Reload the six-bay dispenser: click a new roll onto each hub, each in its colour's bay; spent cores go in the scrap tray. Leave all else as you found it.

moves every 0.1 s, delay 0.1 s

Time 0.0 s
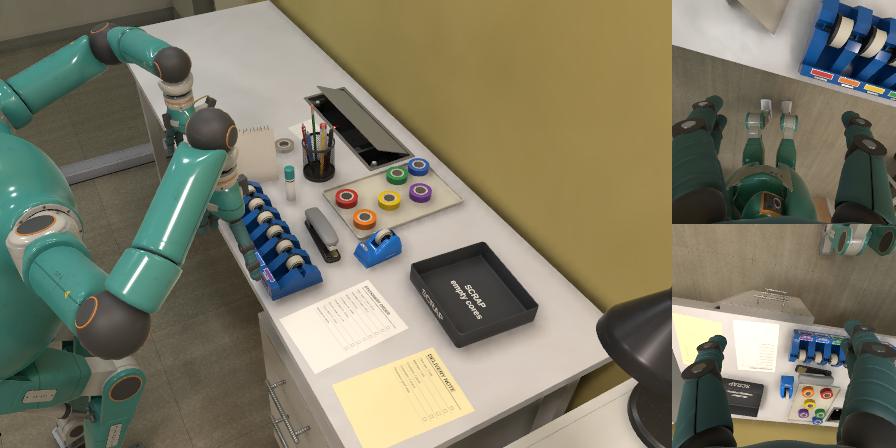C542 R455687440500600500437501577126t500425646i512574647m488574647e427664381 L419711533500600501563500423126t500575645i512426647m488426647e369668588

hold
B501498497
B505494490
B511489481
B516483471
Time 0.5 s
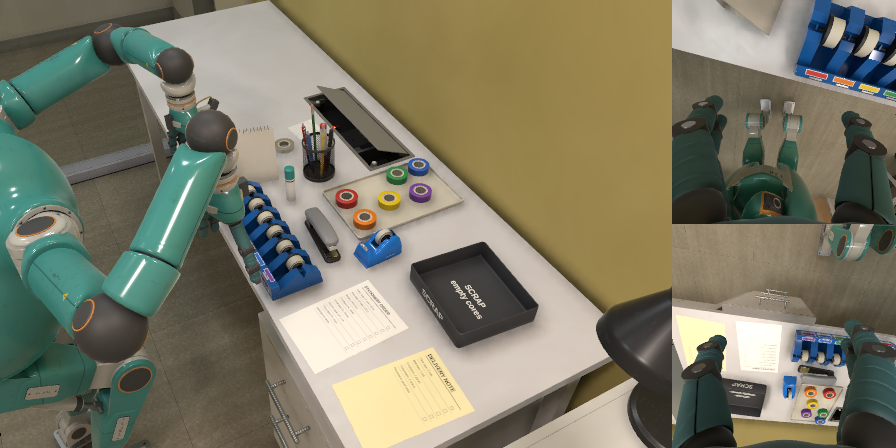C542 R456687437501600500438501579126t500425646i512574647m488574647e427664379 L422710531501600501562500421126t500575645i512426647m488426647e372668587

B520477462
B524473455
B527469449
B529466444
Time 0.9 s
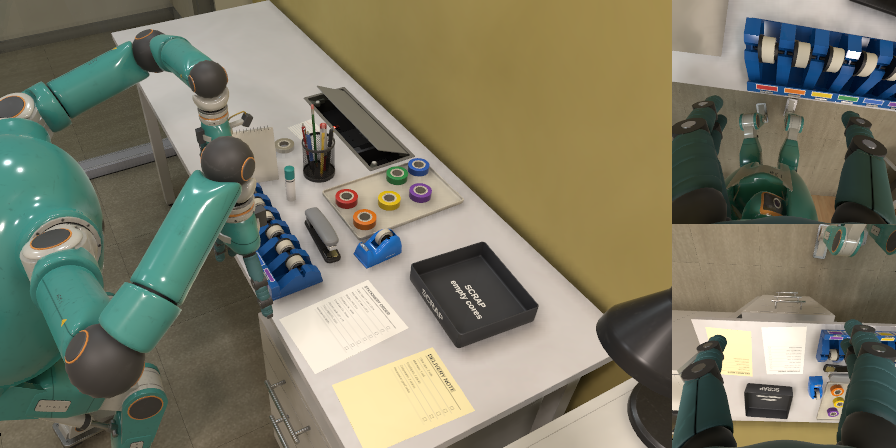C542 R464687419500600500448501586126t500425646i512574647m488574647e428664367 L442711516500600501552500414126t500575645i512426647m488426647e397668579

B531464440
B532462438
B532463439
B531464441
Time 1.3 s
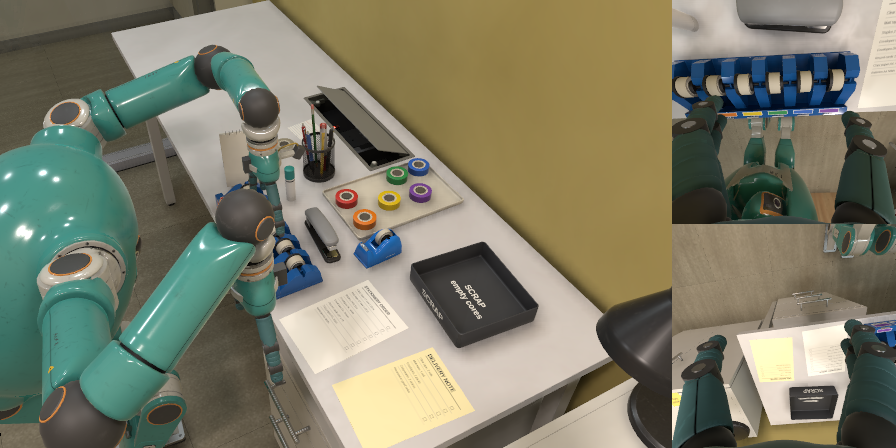C542 R473687390500600500465501594126t500425646i512574647m488574647e427664346 L469711490500600501535501406126t500575645i512426647m488426647e434668560

B529466444
B526468448
B524472454
B520477461
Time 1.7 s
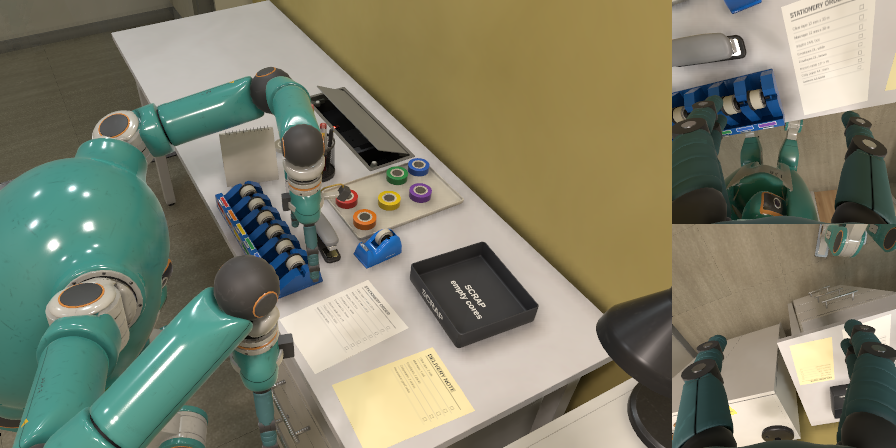C542 R475687362500600500481500598126t500425646i512574647m488574647e423664326 L488711461500600501519501402126t500575645i512426647m488426647e467668536

B516482470
B511488479
B506494488
hold
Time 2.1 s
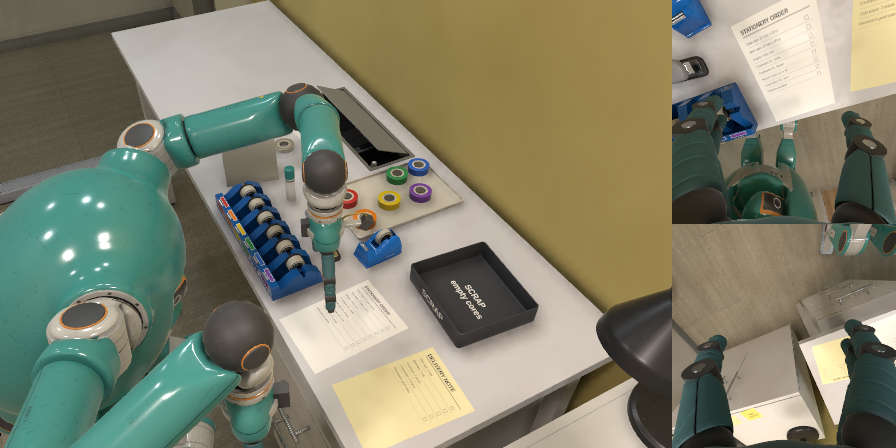C542 R475687348500600500489500599126t500425646i512574647m488574647e419664315 L496711446500600501510501401126t500575645i512426647m488426647e483668520

hold
hold
hold
hold
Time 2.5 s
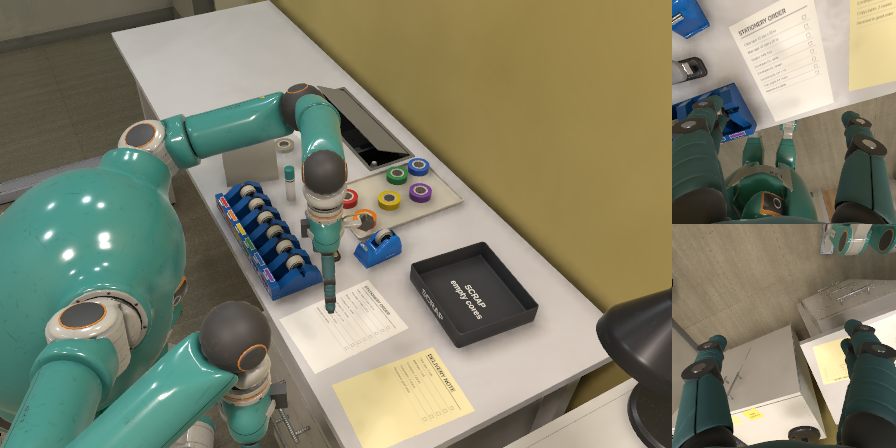C542 R474687349500600500490501599126t500425646i512574647m488574647e418664315 L495711446501600501510500401126t500575645i512426647m488426647e484668519

R506505501502496497500t500507500i500493500m500493500 L496501504501506499500t500492500i500508500m500508500
R513512503505491492500t500512500i500488500m500488500e495509497 L491502510502513497500t500488500i500512500m500512500e497492510
R524521507509483486500t500511500i500489500m500489500 L484504518504523495500t500489500i500511500m500511500e494488518
R532528512513477480500t500509499i500490499m500490499 L477506525506533493500t500491500i500511500m500511500e493490521
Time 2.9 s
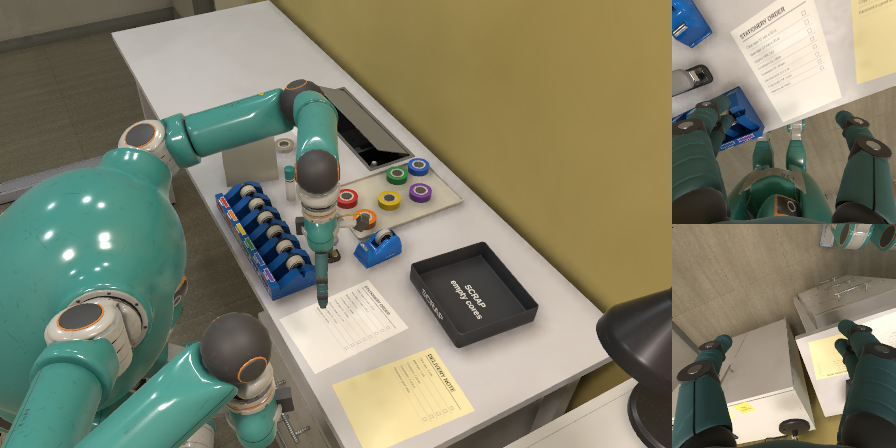C542 R479691350508600505480496598113t500434646i512564647m488564647e417665314 L493711449504600503496503400113t500566646i512436647m488436647e484667521

R534530517515475476500t500507500i500489500m500489500e480522494 L473506530509539493500t500493500i500511500m500511500
R533527522515475474500t500506500i500489500m500489500e483525494 L472505532511540493500t500494500i500511500m500511500e490487521
R532521525515477473500t500506500i500488500m500488500 L472505532512540494500t500494500i500511500m500511500e489485520
R529515527516480472500t500507500i500489500m500489500 L473506531513539496500t500494500i500511500m500511500e492493515
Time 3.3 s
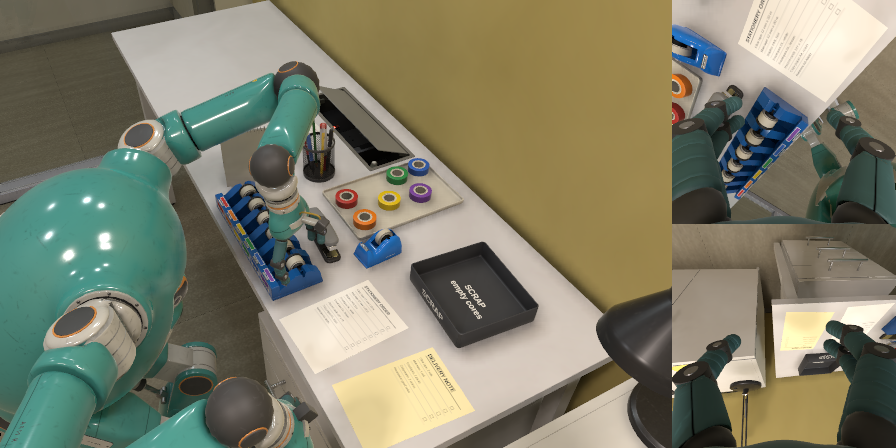C542 R494703359534588534443491582092t500443646i512552647m488552647e410674312 L482714463519598510443519420092t500557646i512448647m488448647e480662531

R527508528515483471500t500507500i500489500m500489500 L480511526512531497500t500493500i500511500m500511500e496500512
R527503528514485470500t500508500i500488500m500488500 L489516519509522498500t500492500i500511500m500511500
R527496528512487468500t500508500i500488500m500488500 L497518512505512499500t500491500i500512500m500512500
R527490528510490466500t500509500i500495500m500495500 L502517506t500491500i500505500m500505500
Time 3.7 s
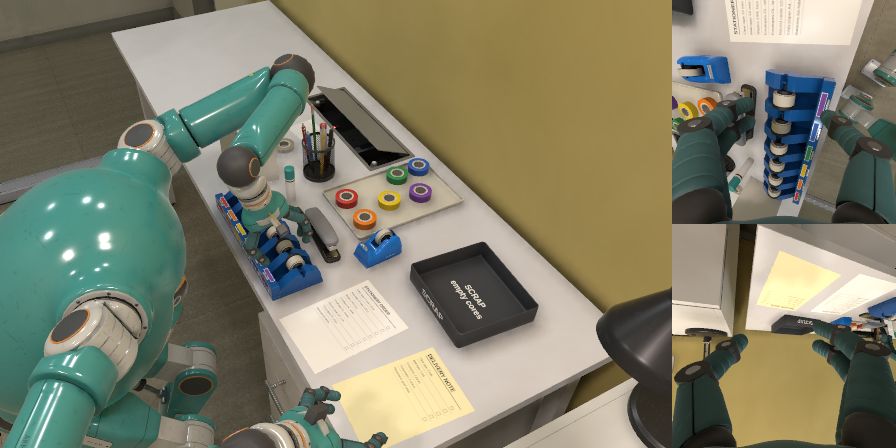C542 R507705372554558561423505563070t500451646i512538647m488538647e407683310 L475719473529595515417533454071t500549646i512461647m488461647e478661537

R527485529508492465500t500509500i500495500m500495500 L503511502t500491500i500505500m500505500
R527481530505493465500t500509500 L502505500t500491500i500504500m500504500
R526478534500494466500t500504499i500495499m500495499 Lt500500499i500502499m500502499
R524476538497494467500t500501500i500499500m500499500 L500500500t500487498i500512498m500512498
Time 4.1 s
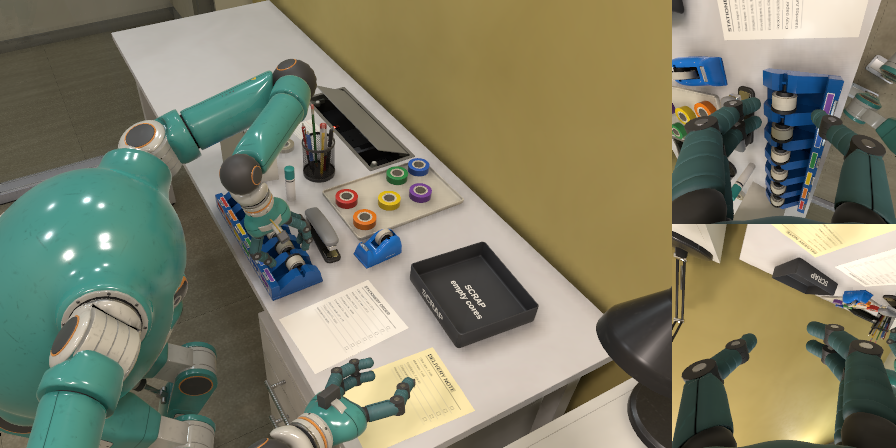C542 R519697385566520573427540555054t500462646i512532647m488532647e413696310 L476723474529594515417533456054t500538646i512467647m488467647e479664538

R521476541494494471500t500505499i500497499m500497499 Lt500495500i500501500m500501500
R518478542491493474500t500520496i500487497m500487497 Lt500495500
R515481542489492478500t500503500i500499500m500499500
R511483540489492482500t500499501i500504501m500504501
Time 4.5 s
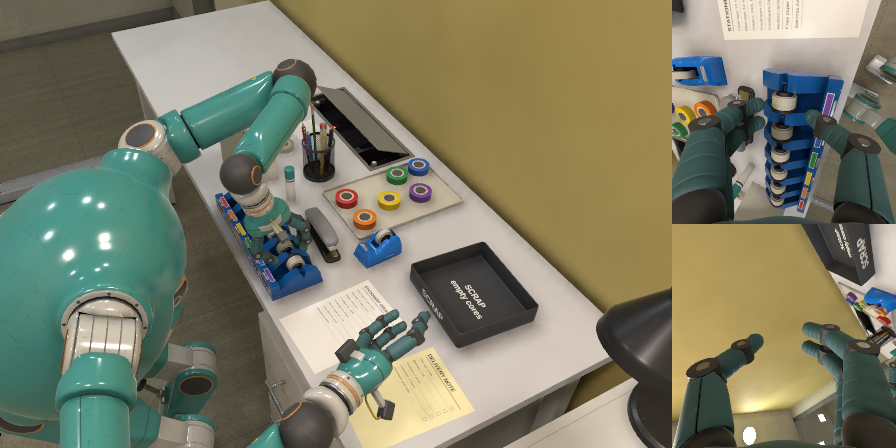C542 R528687404561500579445573542035t500473644i512525645m488525645e431701313 L475723474529594515417533455045t500532645i512470647m488470647e479664538

R508485539489491485500t500493502
R505487538489490487500
R504487539489488488500e540503518
R501487541488486488500e545514525
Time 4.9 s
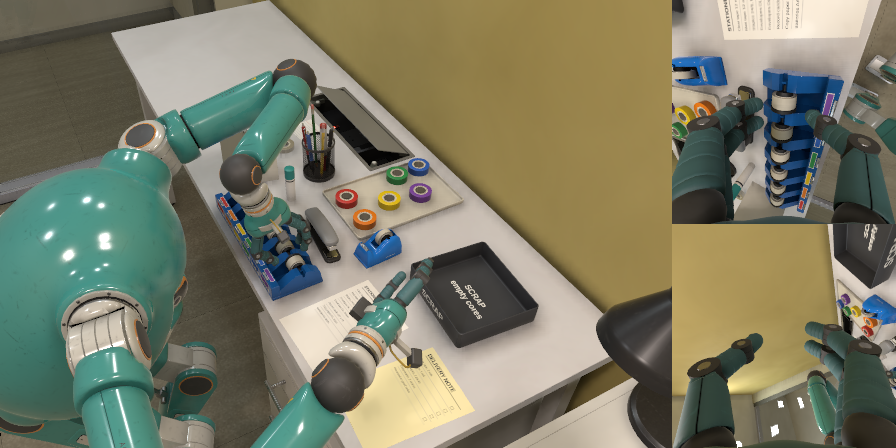C542 R531681421549502587459589521047t500467646i512531647m488531647e448697318 L475723474529594515417533455046t500532645i512469647m488469647e479664538

R499486544487484488500e549514531
R497486546485480488500
R493485546484477487500
R489484543485475488500
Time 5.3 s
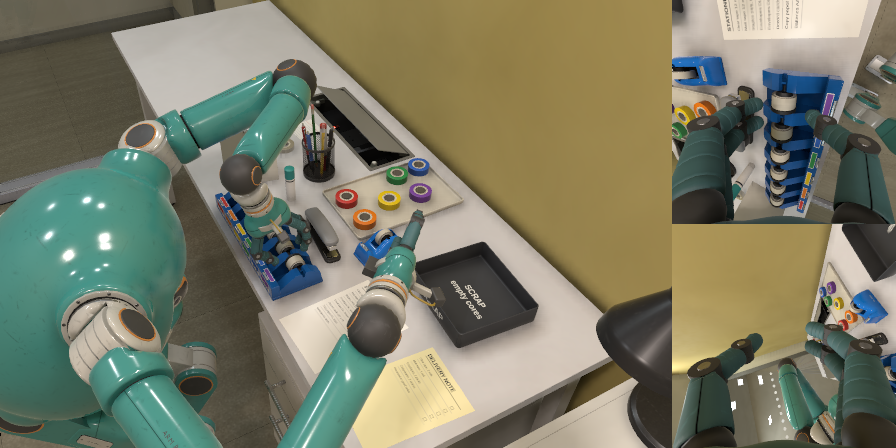C542 R529675441525514596475597492047t500467646i512532647m488532647e470702332 L475723474529594515417533455046t500532645i512469647m488469647e479664538

R487485538485474490500
R486485530486473491500
R486487523488476493500
R489491515492482495500
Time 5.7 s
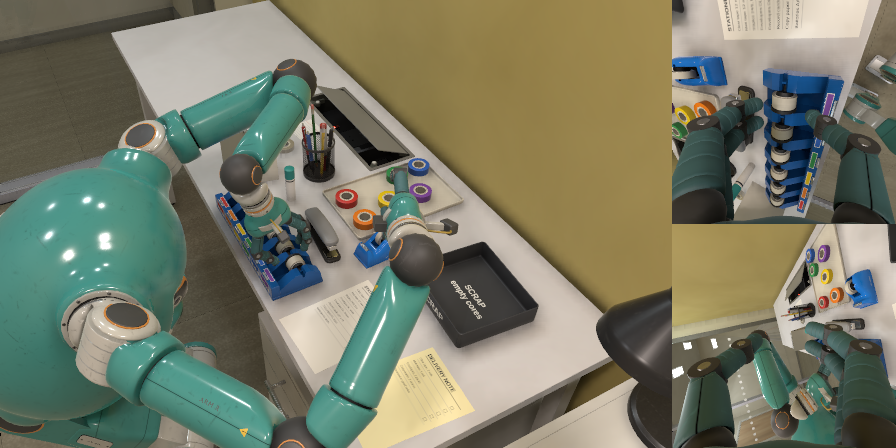C542 R523669456490533594499594466047t500467646i512532647m488532647e489697353 L476723474529594515417533455046t500532645i512469647m488469647e479664538

R494494507495489497500
R497497502
hold
hold
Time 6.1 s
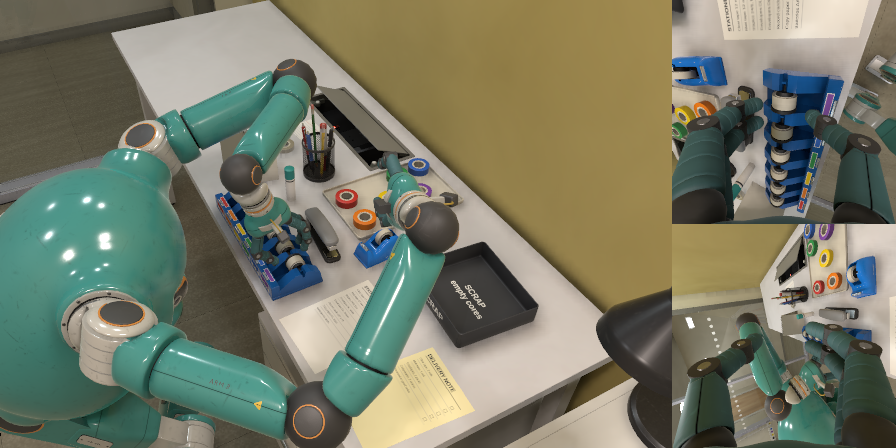C542 R520668460479540589508592461047t500467646i512532647m488532647e494691363 L475723474529595515417533455046t500532645i512469647m488469647e479664538

hold
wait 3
L501505501501501500500
L503511503
L504518504501501501500
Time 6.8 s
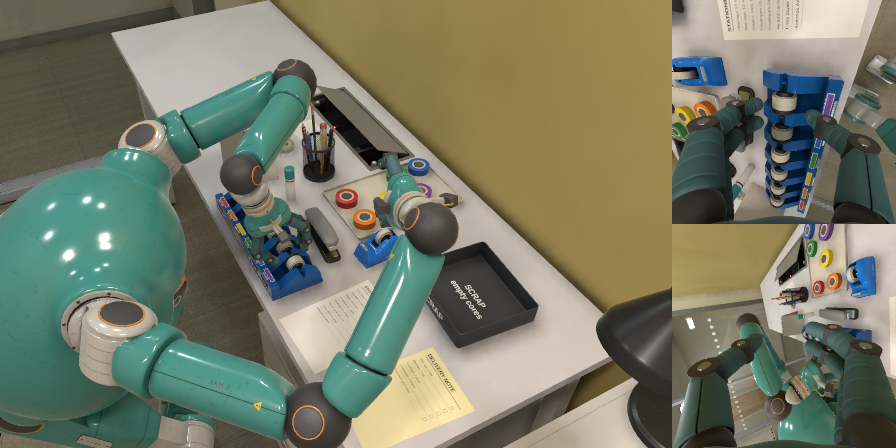C542 R520668459479540589507592461047t500467646i512532647m488532647e494691363 L476724474529594515417533456046t500532645i512469647m488469647e479665538

L505520504
L505516503
L503510502t500496500i500504500m500504500
L501506501t500488500i500512500m500512500
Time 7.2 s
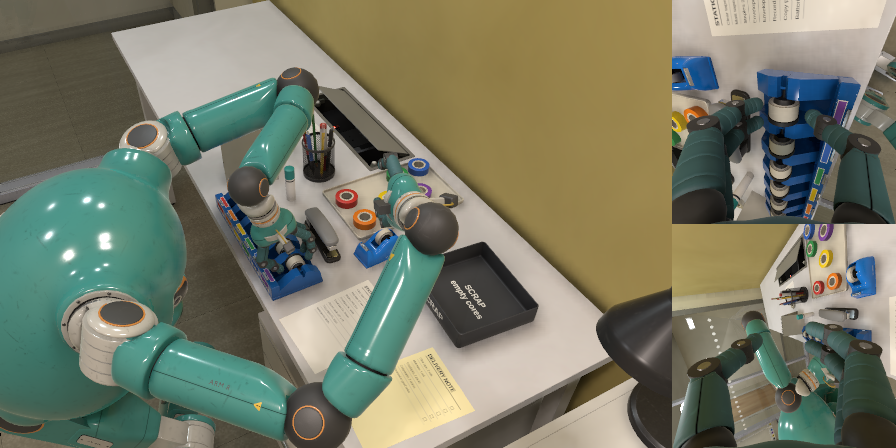C542 R520668459479540589507592461047t500467646i512532647m488532647e494691363 L478731476528595516416533457046t500532645i512469647m488469647e480670539

L501503500t500488500i500512500m500512500
Lt500488500i500512500
Lt500497499i500502499m500504499
L500501500t500491496i500507497m500509497
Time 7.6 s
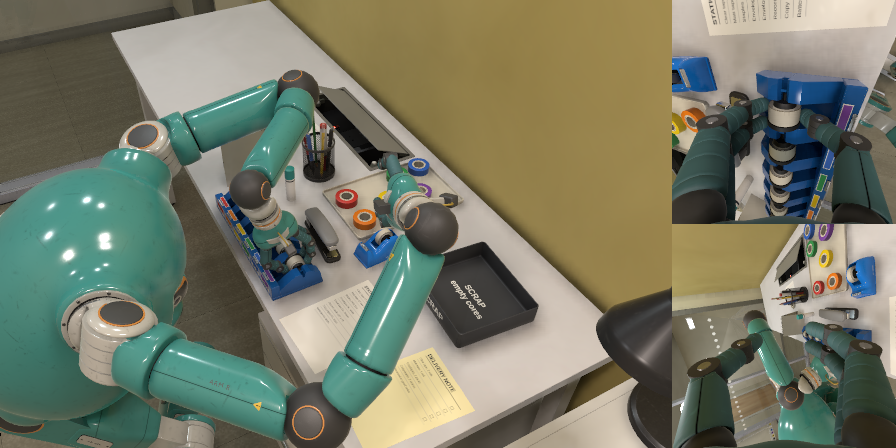C542 R520668459479540589507592461047t500467646i512532647m488532647e494691363 L478733476529594516416533457032t500525647i512476648m488475648e480671540

Lt500484493i500512495m500514495
Lt500483493i500513495m500515495
Lt500482494i500514496m500516495
hold
Lt500483494
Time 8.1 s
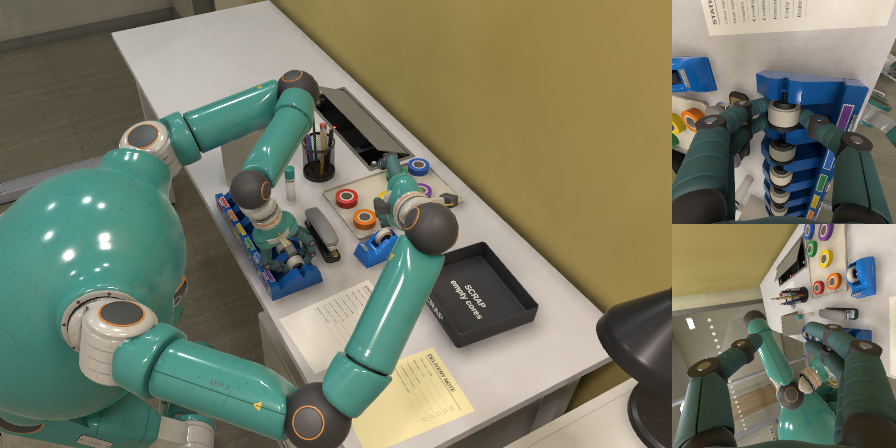C542 R520668459479540589507592461047t500467646i512532647m488532647e494691363 L478733476529594516416533457031t500524645i512477647m488475647e480671540

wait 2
L500497500
L500493500
L500484500
L501476500499498499500e494482502
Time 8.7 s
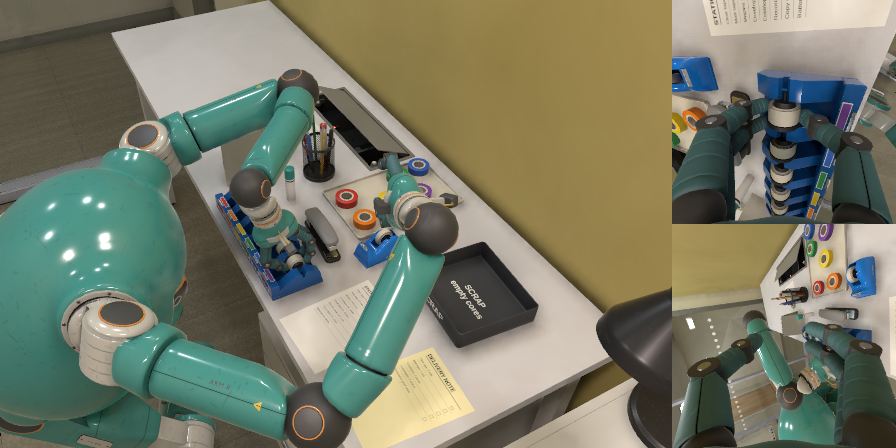C542 R520668459479540589507592461047t500467646i512532647m488532647e494691363 L478732476528595516416533457031t500524645i512477647m488475647e480671540

L505472500496491499500
L509472500492483499500
L514476501487475499500
L517480501484468499500
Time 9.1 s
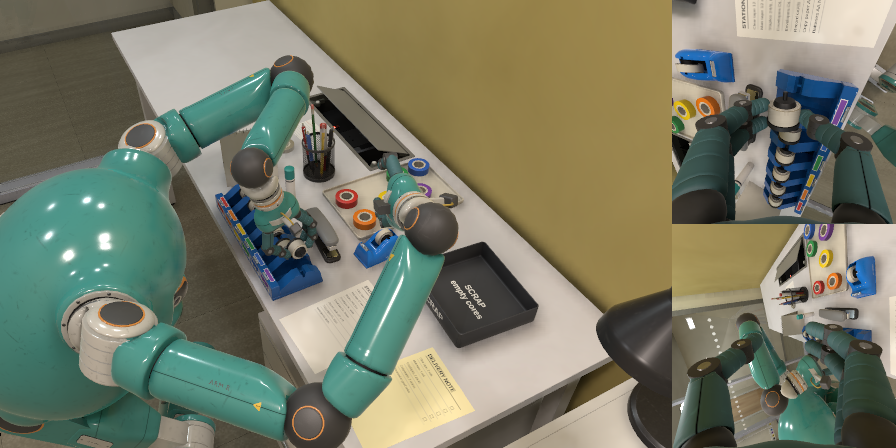C542 R520668459479540589507592461047t500467646i512532647m488532647e494691363 L480720476528595514423530444031t500524645i512477647m488475647e476664542

L518481501483465500500
L518481500484464501500e490494515
L517481501484464502500
L517480501484464502500
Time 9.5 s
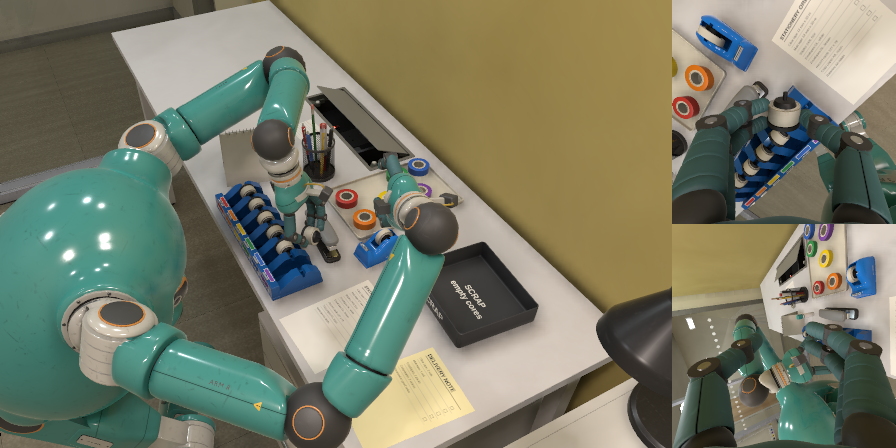C542 R520668459479540589507592461047t500467646i512532647m488532647e494691363 L488711476523597503462512408031t500524645i512477647m488475647e472662550

L518480501485465503500
L518479500485464505500
L517478500486464506500
L517478501486464507500e494493504
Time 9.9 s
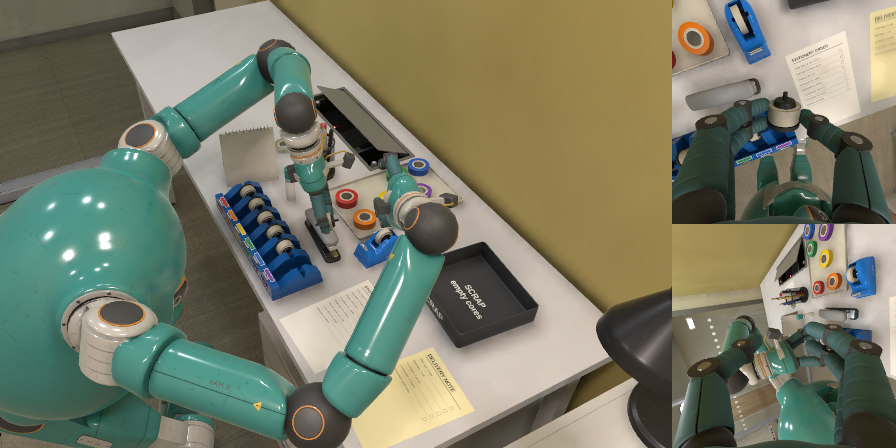C542 R520668459479540589507592461047t500467646i512532647m488532647e494691363 L495702476519598491516488402031t500524645i512477647m488475647e469661554

L517478501486465508500e494492503
L517477501487465509500e496493501
L517477501487465510500e498494499
L517477501487464511500e498493498
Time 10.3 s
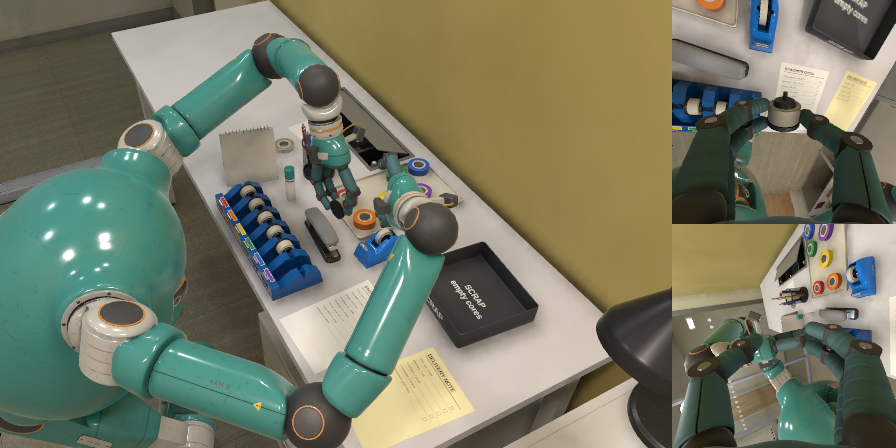C542 R520668459479540589507592461047t500467646i512532647m488532647e494691363 L503692476515597480566475429031t500524645i512477647m488475647e467658555

L517477501488464513500
L517476501489465514500
L516475501489466514500
L516475500490468514500
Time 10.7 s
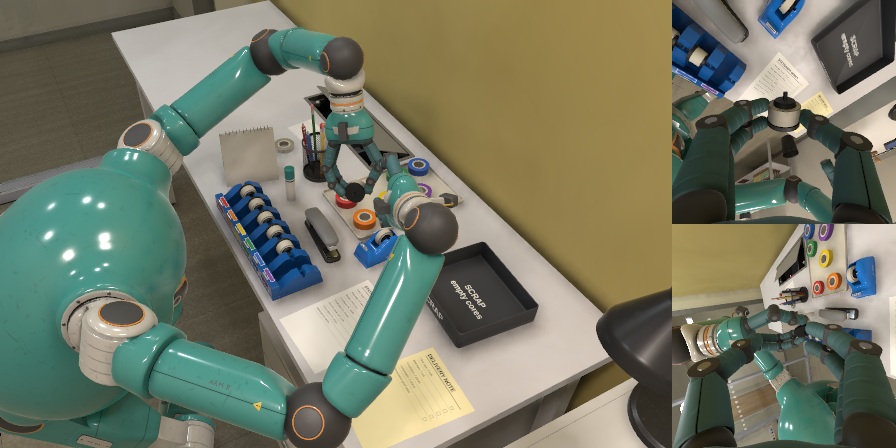C542 R520668459479540589507592461047t500467646i512532647m488532647e494691363 L510682476510595469596482478031t500524645i512477647m488475647e466655553

L514479495492474512500
L511482490494481509500
L507487489497490505500
L504493491499497502500
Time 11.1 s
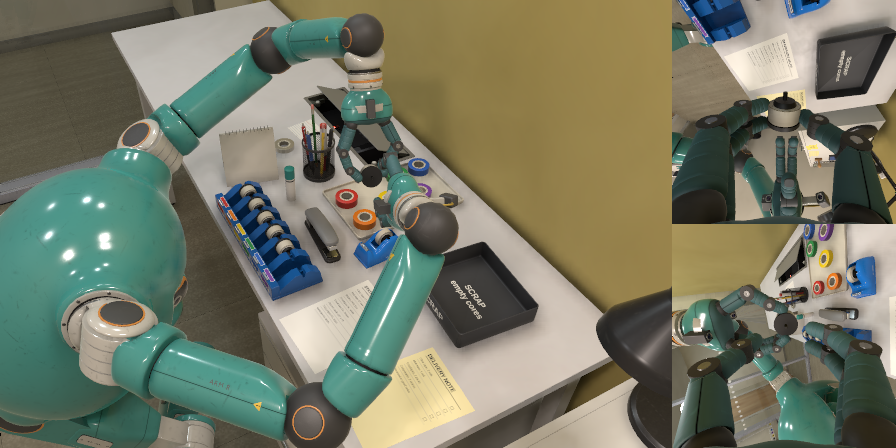C542 R520668459479540589507592461047t500467646i512532647m488532647e494691363 L516672474507592461598500519031t500524645i512477647m488475647e468652548

hold
L500500499
L500500500
hold
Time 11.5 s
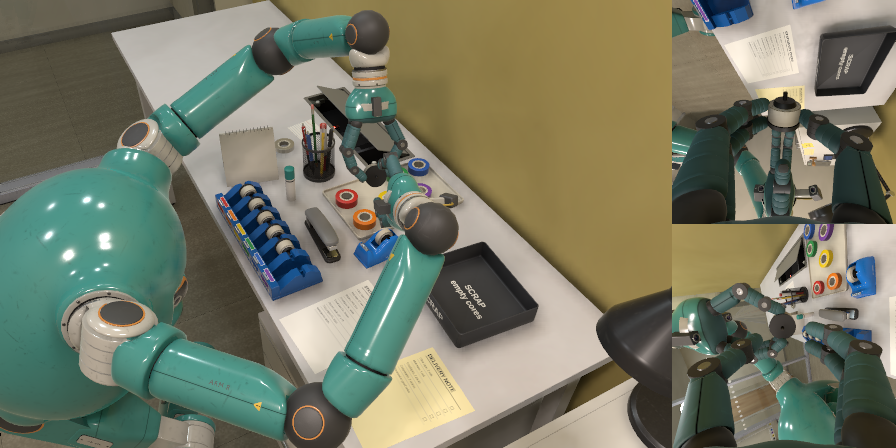C542 R520668459479540589507592461047t500467646i512532647m488532647e494691363 L517670472507592461598502522031t500524645i512477647m488475647e469651546

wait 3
R499501504
R498503508
R496504514501500500500
R494506518
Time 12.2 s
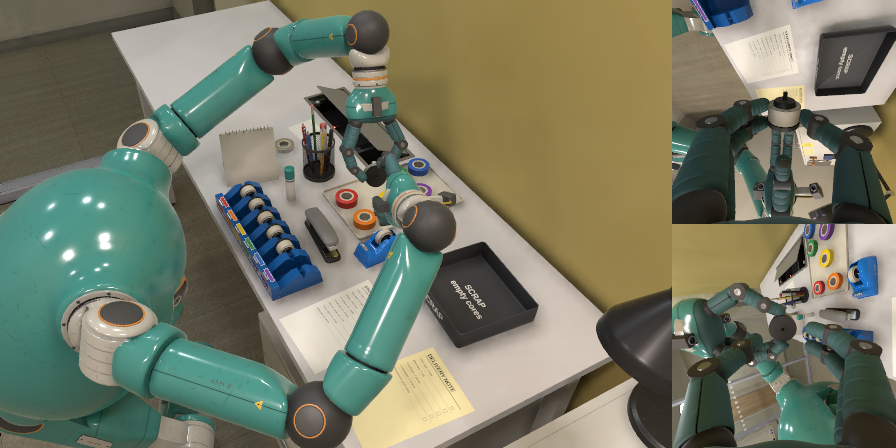C542 R519668462479540589507592461047t500467646i512532647m488532647e494692364 L517670471507592461598502522031t500524645i512477647m488475647e469651546

R494507519
R496506518t500505500i500496500m500496500
R497505513t500512500i500488500m500488500
R498504509t500512500i500488500m500488500
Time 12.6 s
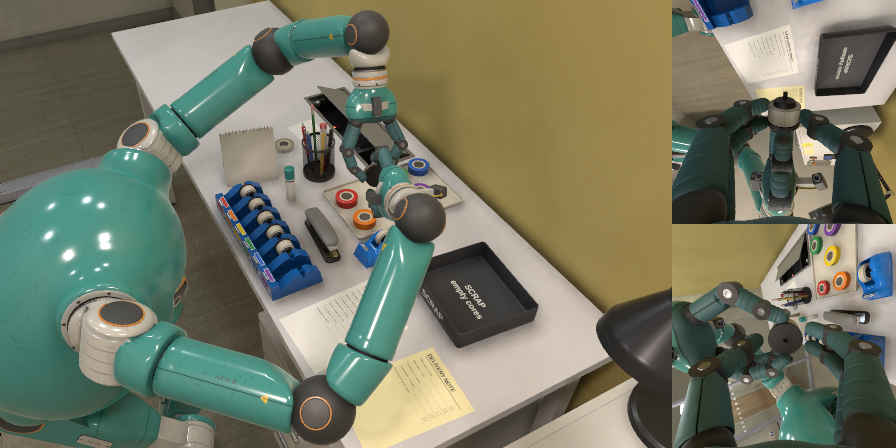C542 R517671470479539590507592461043t500470646i512530647m488530647e495693367 L517670472507592461598502522031t500524645i512477647m488475647e469651546

R500502504500501500500t500513500i500488500m500488500
Rt500508497i500495498m500495498
Rt500526487i500481492m500481492
Rt500540474i500469484m500469484
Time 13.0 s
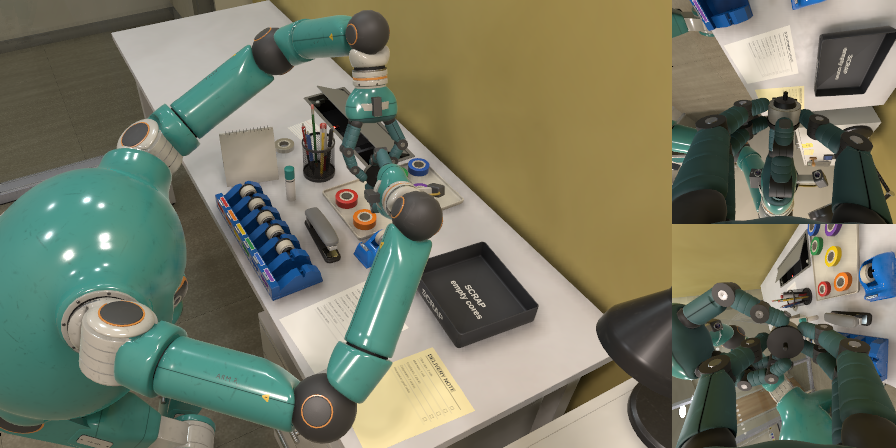C542 R517672471480539590507592461029t500477646i512523647m488523647e496694368 L517670472507592461598502522031t500524645i512477647m488475647e469651546

Rt500543471i500465482m500465482
Rt500543472i500464482m500463482
Rt500542472
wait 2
Lt500491498i500507498m500508498
Lt500499500i500501500m500501500
Lt500501500i500498500m500498500
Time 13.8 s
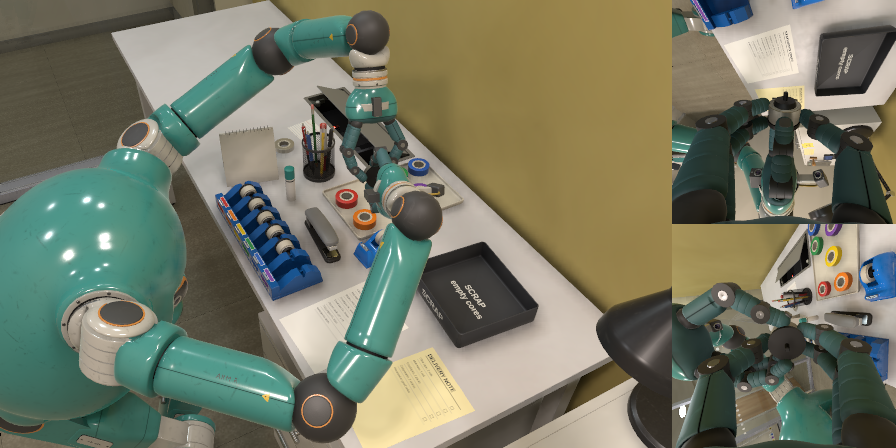C542 R517672471480539590507592461025t500480644i512522646m488522646e496694368 L517670471507592461598502522032t500525646i512477647m488475647e469651546

Lt500502499i500497500m500497500
Lt500503500i500496500m500496500
Lt500507500i500492500m500493500
Lt500507500
R499500500
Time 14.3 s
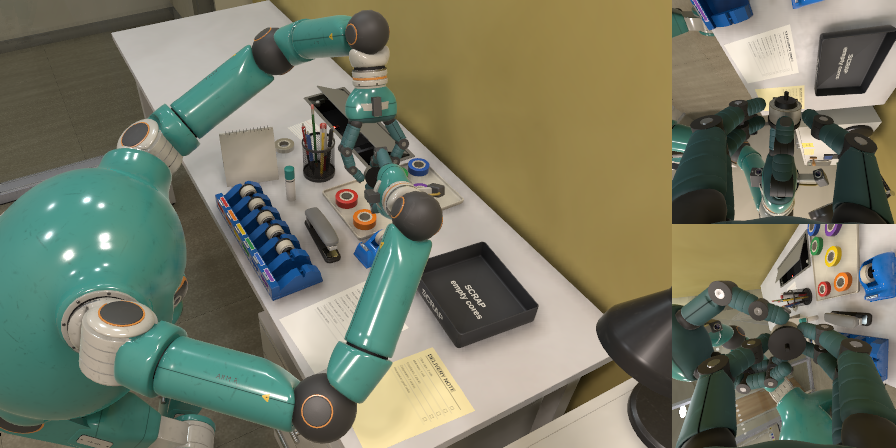C542 R517672471480539590507592461025t500480644i512522646m488522646e496694368 L517670471507592461598502522043t500530646i512471647m488469647e469651546

hold
R500500500
R501499497 L500498501
R502497492 L500494503
